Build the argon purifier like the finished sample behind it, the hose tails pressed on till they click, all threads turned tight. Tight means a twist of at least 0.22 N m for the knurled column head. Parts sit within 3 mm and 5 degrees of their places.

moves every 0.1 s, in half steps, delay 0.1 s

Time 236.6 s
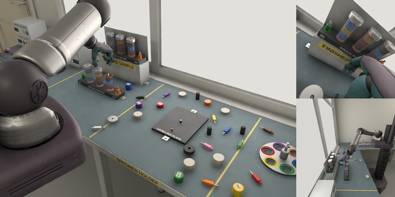C533 R443639539500600500571500570047t526517624i524579625m506578625r490540566l479539559e462549443

R493500426t489499500
R457502439t490493501
R431502468t493490501
R429502504t498489501
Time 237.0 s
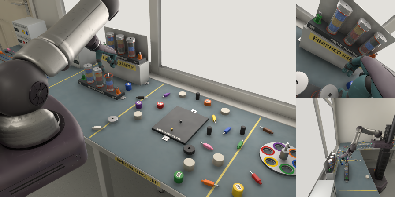C533 R445639530500600501571500570039t513525623i524579625m506578625r490540566l479539559e466544440

R439500539t503490501
R470498561t508495501
R508498567t509501500
R544498549t508506500
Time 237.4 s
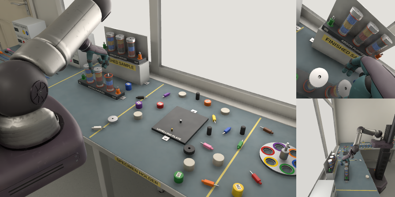C533 R435639535500600500571500571057t511507625i524579625m506578625r490540566l479539559e457549445

R567498522t504508500
R570498486t501509500
R559498453t496508500
R532498431t491505500
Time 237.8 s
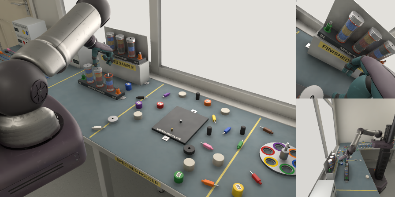C533 R443639539500600500571500570047t525517624i524579625m506578625r490540566l479539559e462549443

R494500423t489498500
R455502440t491493500
R429502469t495491500
R427502505t499490500
